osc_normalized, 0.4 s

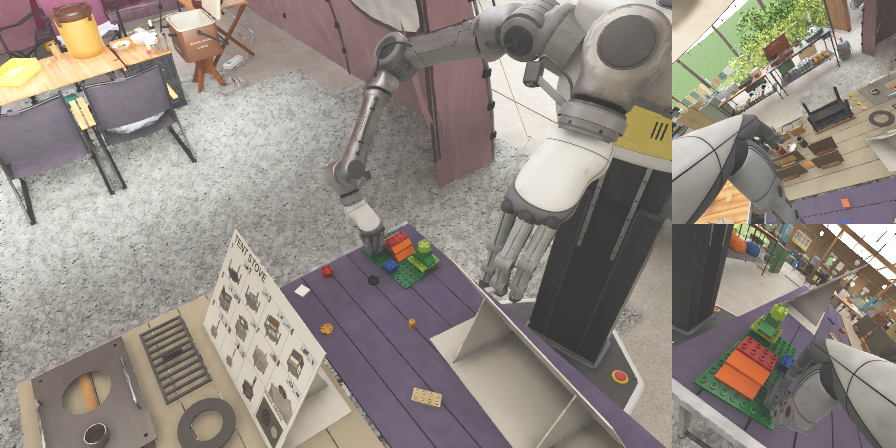R 322 -482 39, 0 1 -100, 21 98 1, 15, tips 15 28 134, 16 70 135, 7 48 67, -11 46 60. L 659 45 623, 0 0 -100, -100 0 0, 104, tips 9 10 133, 25 -112 135, 7 -113 135, -11 -113 131. Base. Camera 1090 192 1057, -51 -54 -67, -68 73 -7

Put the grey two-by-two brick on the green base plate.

[0.013, -0.001, -0.041, -0.001, -0.008, 0.010, 1.00, 0.000, 0.000, 0.000, 0.000, 0.000, 0.000, 0.000, 0.000, 0.000, 0.000, 0.000, 0.000, 0.000, 0.000, 0.000, 0.000, 0.000, 0.000, -1.00, 0.000, 0.000, 0.000, 0.000, 0.000, 0.000, 0.000, 0.000, 0.000, 0.000, 0.000, 0.000, 0.000, 0.000, 0.000]
